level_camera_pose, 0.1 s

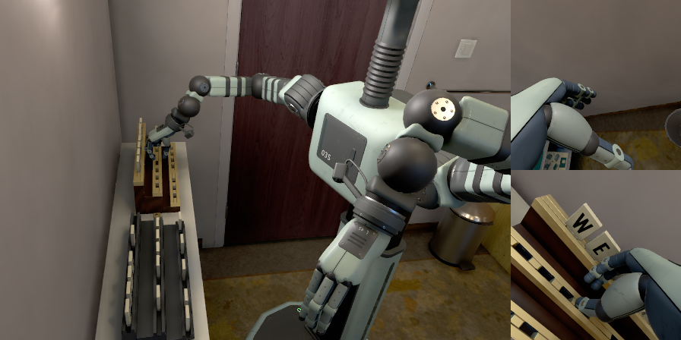R -252 721 1131, -2 100 1, -98 -1 -19, 20, tips 13 23 104, 20 55 105, 5 56 105, -9 34 55. L 141 428 358, 0 100 0, 67 0 74, 81, tips 13 10 103, 18 -89 104, 3 -89 105, -11 -90 102. Base. Camera 862, 5 55 83, 100 -10 0
R437680533498600501402499481020t500500500i500500500m500500500r500500500 L535607339500600500567500574081t500500500i500500500m500500500r500500500 B500500500

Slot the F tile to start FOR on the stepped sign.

R440681520499600501402499481020
